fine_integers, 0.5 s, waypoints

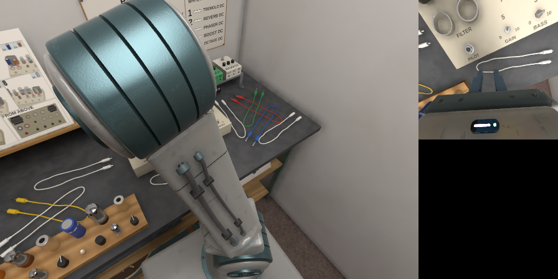R 413 69 108, 8 -3 -100, -30 -95 1, 25. Base. Head -30 50. Camera -9 112 666, 56 -32 -76, -50 -87 0
41268,6855,10816,30802,-4731,1305,2468,0,0,0,-5225,8662

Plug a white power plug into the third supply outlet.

40453,11098,5080,31029,-3692,1270,2468,2,3,2,-5221,8662
